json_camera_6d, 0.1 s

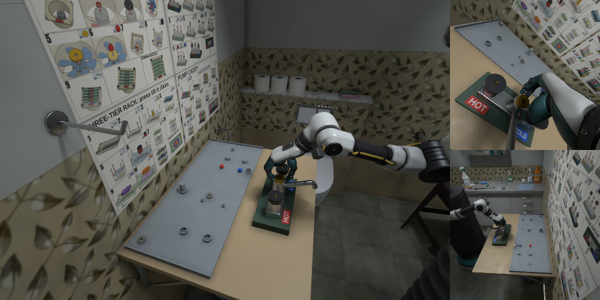R 188 94 777, 4 83 55, -97 -11 23, 35, tips 15 22 124, 24 72 126, 7 72 125, -10 41 64, -22 40 57. Base. Camera 638, -3 -84 -55
{"arm": {"position": [0.188, 0.094, 0.777], "rotation": [-0.252, 0.545, -0.800, -0.967, -0.111, 0.229], "gripper": 0.035, "thumb": [0.015, 0.022, 0.124], "index": [0.024, 0.072, 0.126], "middle": [0.007, 0.072, 0.125], "ring": [-0.010, 0.041, 0.064], "little": [-0.022, 0.040, 0.057]}, "base": [0.000, 0.000, 0.000]}

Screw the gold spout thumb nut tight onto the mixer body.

{"arm": {"position": [0.188, 0.093, 0.777], "rotation": [0.189, 0.533, -0.825, -0.981, 0.135, -0.137], "gripper": 0.035, "thumb": [0.015, 0.022, 0.124], "index": [0.024, 0.072, 0.126], "middle": [0.007, 0.072, 0.125], "ring": [-0.010, 0.040, 0.065], "little": [-0.021, 0.039, 0.058]}, "base": [0.000, 0.000, 0.000]}
